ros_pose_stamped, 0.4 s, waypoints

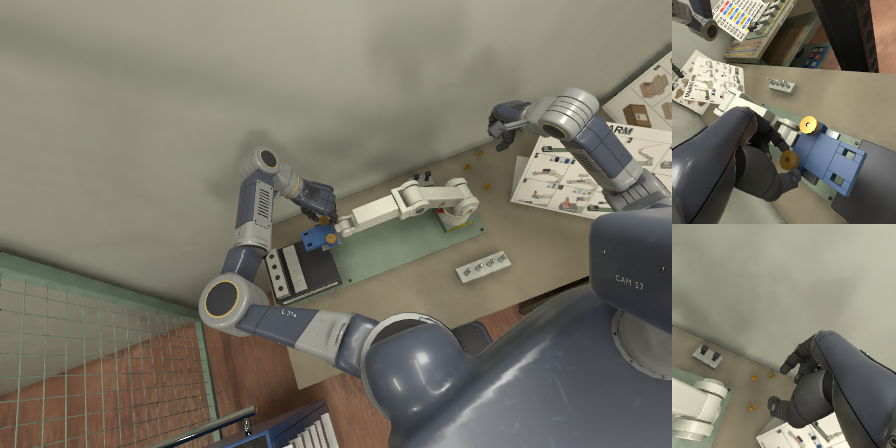R 474 -215 364, 1 0 -100, 99 -17 1, 19, tips 14 23 124, 15 71 126, 7 43 74, -9 40 66, -22 39 59. L 476 249 284, 0 0 -100, 54 84 0, 13, tips 17 -27 124, 15 -67 125, 6 -44 67, -10 -40 59, -22 -40 53. Base. Camera 98 245 1065, 41 -3 -91, -34 -93 -13
right_pose: {position: {x: 0.4740, y: -0.2155, z: 0.3640}, orientation: {x: 0.763, y: 0.646, z: 0.003, w: 0.002}}
right_gripper: {position: 0.0187}
right_thumb: {thumb_x: 0.0144, thumb_y: 0.0234, thumb_z: 0.1240}
right_index: {index_x: 0.0149, index_y: 0.0710, index_z: 0.1256}
right_middle: {middle_x: 0.0065, middle_y: 0.0431, middle_z: 0.0742}
right_ring: {ring_x: -0.0095, ring_y: 0.0398, ring_z: 0.0656}
right_little: {little_x: -0.0217, little_y: 0.0389, little_z: 0.0591}
left_pose: {position: {x: 0.4764, y: 0.2485, z: 0.2841}, orientation: {x: 0.280, y: 0.960, z: -0.002, w: 0.000}}
left_gripper: {position: 0.0132}
left_thumb: {thumb_x: 0.0166, thumb_y: -0.0270, thumb_z: 0.1241}
left_index: {index_x: 0.0155, index_y: -0.0667, index_z: 0.1252}
left_middle: {middle_x: 0.0064, middle_y: -0.0437, middle_z: 0.0670}
left_ring: {ring_x: -0.0099, ring_y: -0.0403, ring_z: 0.0591}
left_little: {little_x: -0.0216, little_y: -0.0399, little_z: 0.0532}
base: {forward: 0.0000, left: 0.0000, turn_left: 0.000}

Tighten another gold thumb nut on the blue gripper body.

right_pose: {position: {x: 0.4739, y: -0.2152, z: 0.3638}, orientation: {x: 0.764, y: 0.646, z: 0.003, w: 0.002}}
right_gripper: {position: 0.0186}
right_thumb: {thumb_x: 0.0145, thumb_y: 0.0232, thumb_z: 0.1240}
right_index: {index_x: 0.0147, index_y: 0.0709, index_z: 0.1256}
right_middle: {middle_x: 0.0057, middle_y: 0.0432, middle_z: 0.0745}
right_ring: {ring_x: -0.0095, ring_y: 0.0398, ring_z: 0.0653}
right_little: {little_x: -0.0214, little_y: 0.0392, little_z: 0.0586}
left_pose: {position: {x: 0.4762, y: 0.2491, z: 0.2830}, orientation: {x: -0.104, y: 0.995, z: 0.001, w: -0.001}}
left_gripper: {position: 0.0162}
left_thumb: {thumb_x: 0.0164, thumb_y: -0.0248, thumb_z: 0.1241}
left_index: {index_x: 0.0154, index_y: -0.0682, index_z: 0.1252}
left_middle: {middle_x: 0.0064, middle_y: -0.0437, middle_z: 0.0690}
left_ring: {ring_x: -0.0099, ring_y: -0.0403, ring_z: 0.0611}
left_little: {little_x: -0.0216, little_y: -0.0399, little_z: 0.0553}
